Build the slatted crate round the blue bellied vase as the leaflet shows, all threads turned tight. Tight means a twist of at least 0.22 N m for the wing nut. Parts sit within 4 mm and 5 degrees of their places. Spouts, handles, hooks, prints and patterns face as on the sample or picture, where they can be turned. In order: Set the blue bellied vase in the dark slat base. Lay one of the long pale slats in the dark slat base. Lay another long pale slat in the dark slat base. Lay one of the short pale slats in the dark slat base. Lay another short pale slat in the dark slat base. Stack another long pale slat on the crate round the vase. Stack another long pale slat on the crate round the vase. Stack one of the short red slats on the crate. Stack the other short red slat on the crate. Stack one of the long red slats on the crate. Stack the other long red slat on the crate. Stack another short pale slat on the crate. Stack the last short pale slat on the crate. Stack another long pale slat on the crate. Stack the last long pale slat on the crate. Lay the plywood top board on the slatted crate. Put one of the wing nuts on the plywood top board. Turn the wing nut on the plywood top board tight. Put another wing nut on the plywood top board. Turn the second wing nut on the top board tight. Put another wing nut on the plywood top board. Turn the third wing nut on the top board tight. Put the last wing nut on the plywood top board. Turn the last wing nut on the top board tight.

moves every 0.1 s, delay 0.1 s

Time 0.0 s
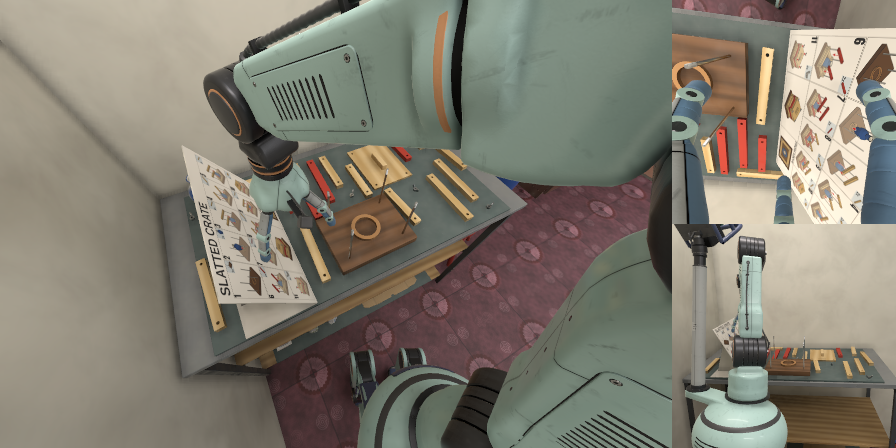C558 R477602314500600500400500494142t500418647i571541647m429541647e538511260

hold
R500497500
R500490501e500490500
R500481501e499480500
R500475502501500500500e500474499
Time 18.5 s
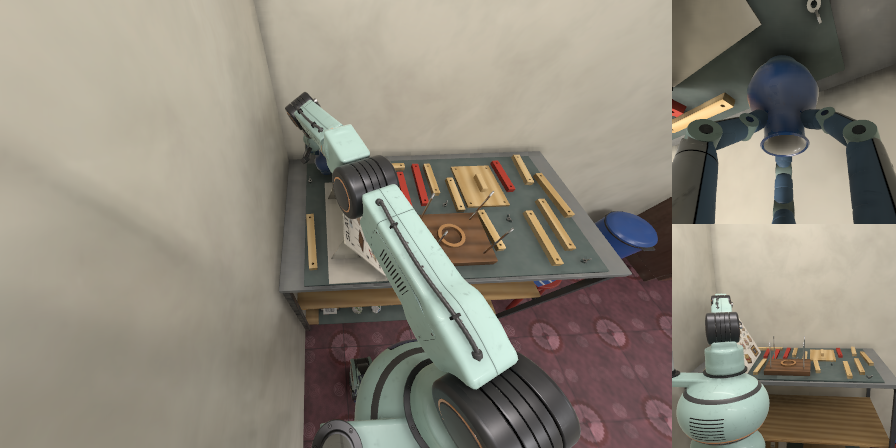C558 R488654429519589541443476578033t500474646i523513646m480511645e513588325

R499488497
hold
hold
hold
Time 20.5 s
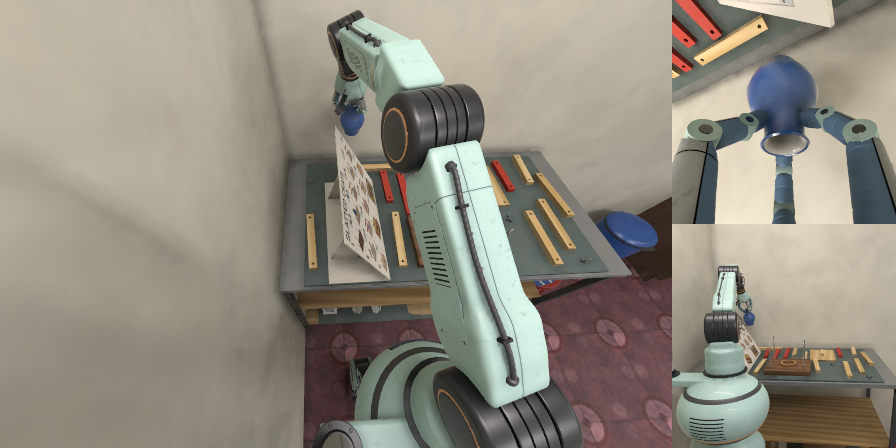C558 R516611432511588547437469572033t500474646i523512646m481511645e530552319

R554509489498498500500
R552510484498498500500m519488489
R550511479498498500500
R548511476498499500500
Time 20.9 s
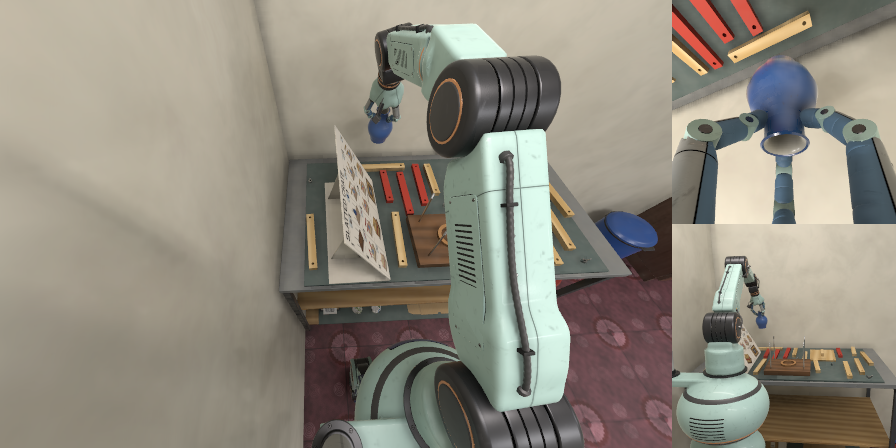C558 R540616426509589545435471571033t500474646i523512646m481511645e543542314

R546512472498499500500
R544513469498498499500i475481484m518488490
R542513465497498499500
R540513462497499500500
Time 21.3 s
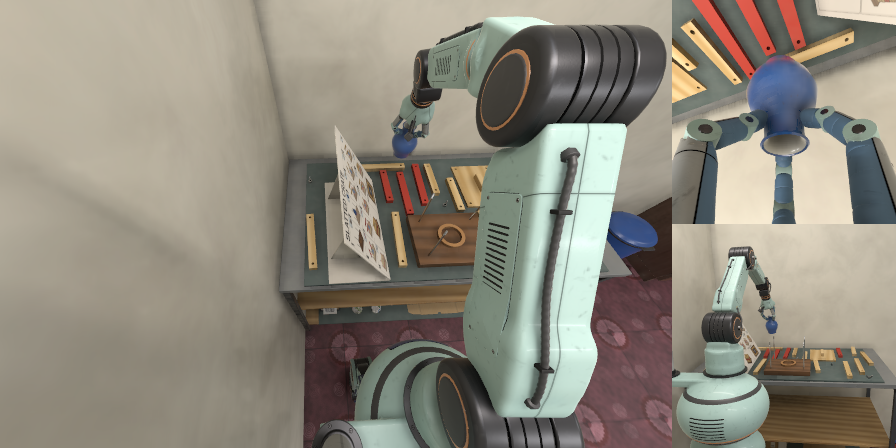C558 R560622413508590542433473569033t500474646i523512646m480511645e552533307

R537512459497499500500
R534512457
R530511456498499500500
R528511454497498500500
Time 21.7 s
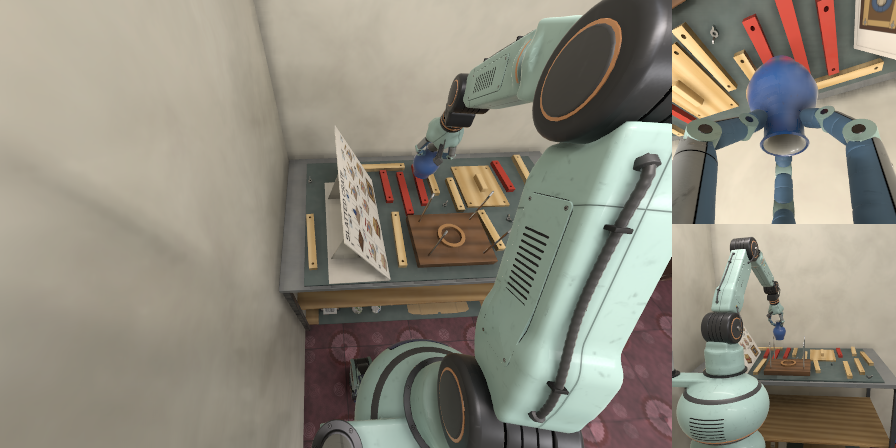C558 R576628395507591540432475569033t500474646i523512646m480511645e559525298

R526511452
R524511451498499499500t501523489m517489491
R522511450497499499500
R521511449497499500500
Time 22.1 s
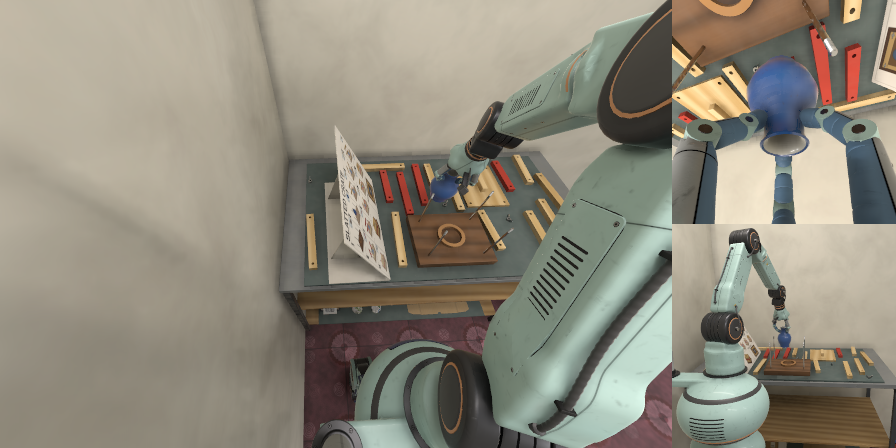C558 R587633374507592538430477568033t500474646i523512646m480511645e563519288

R518511450498499500500
R516512453498499500500
R511514465498499500500
R507514477
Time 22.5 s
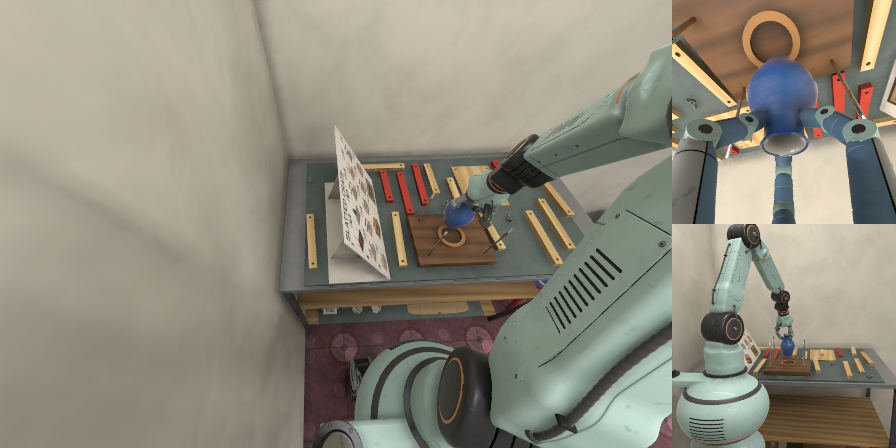C558 R594638353506593535429479568033t500474646i523512646m480511645e565515279

R503509489
R501503497t501523489i474481483m516489492
hold
hold
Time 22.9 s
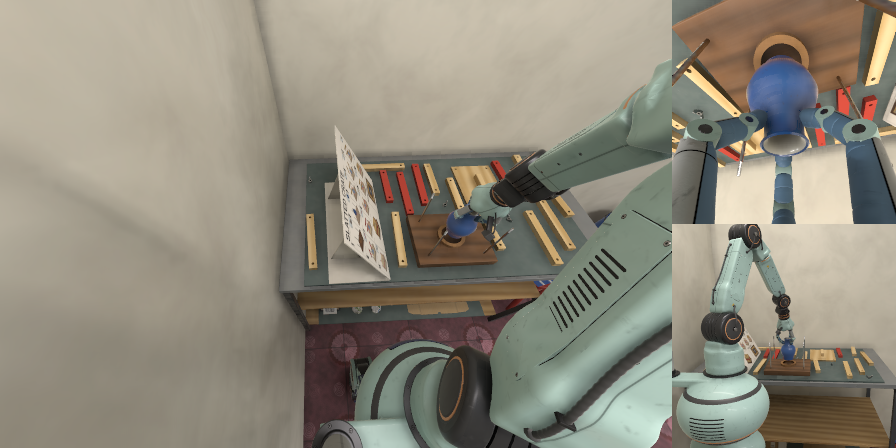C558 R596642349506594535429479568033t500474646i523512646m480511645e567515279

R500507500
R499515500500500501500
R499516501
R500513501
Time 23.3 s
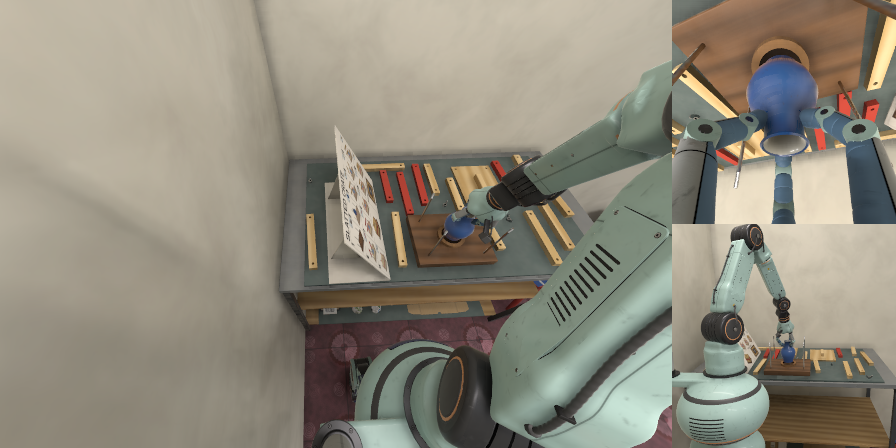C558 R595646349505594534429479568033t500474646i523512646m480511645e568516281

R500511499
R500508499
hold
Rt501523489i474480482m515489492
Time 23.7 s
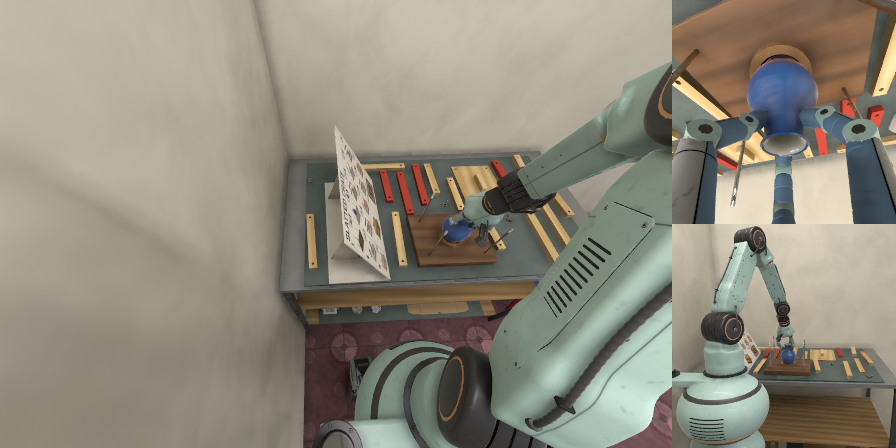C558 R595650349505594535429479568033t500474646i523512646m480511645e570519285

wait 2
Rt500488500i508505500m493504500
Rt500489499m494504499
hold
R500501500t500487499i509505500m494505499
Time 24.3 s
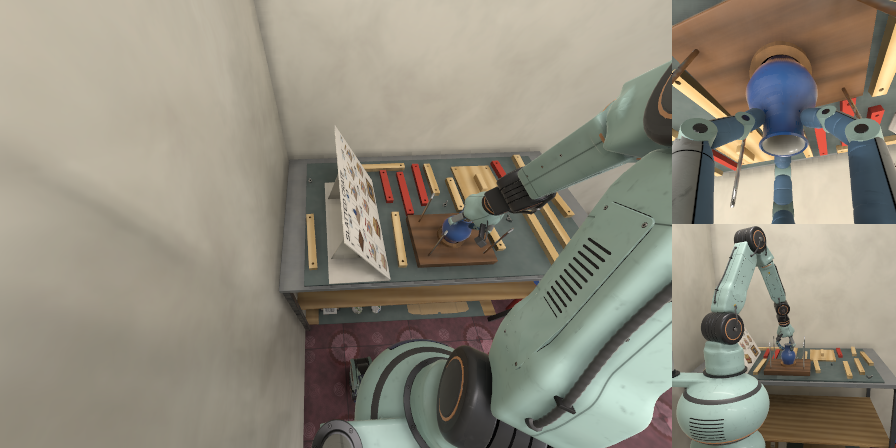C558 R595650349505594535429479568042t500468646i526514646m477512645e570519285

R500501500t500492500i510506500m490506501
Rt500496501i509506500m488507502
Rm489506502
hold
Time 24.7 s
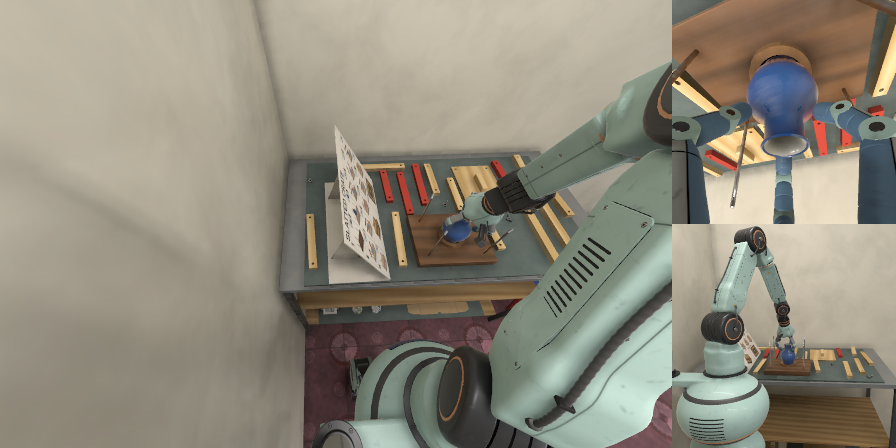C558 R595651349505594535429479567065t500457645i536520646m467519645e570519285

Ri501501501
Rm499501500
hold
hold
R500495498
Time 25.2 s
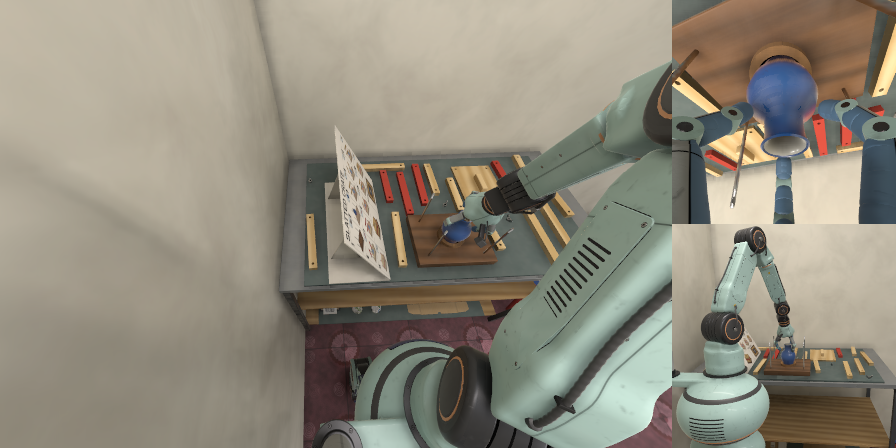C558 R595651349505594535429479568072t500458646i539523647m461522646e570519285

R499490496
R499484494
R499479493
R498473494499499500500
